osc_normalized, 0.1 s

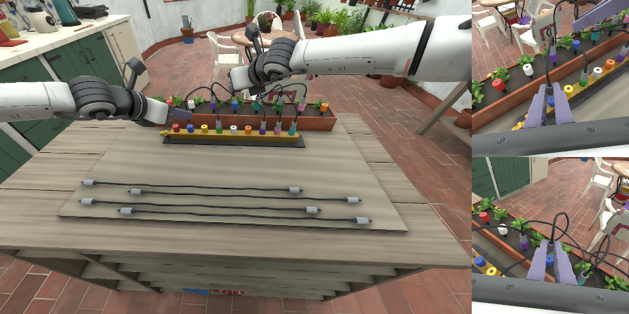R 731 3 166, 73 37 -57, 44 -90 -1, 13. L 642 160 122, 71 -40 -58, -50 -87 0, 13. Base. Head 0 46. Camera 151 0 434, 70 0 -72, 0 -100 0

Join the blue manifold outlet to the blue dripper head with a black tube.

[-0.001, -0.005, -0.018, 0.000, 0.000, 0.000, 0.99, 0.006, 0.006, -0.014, 0.000, -0.007, 0.000, 0.99, 0.000, 0.000, 0.000, 0.000, 0.000]
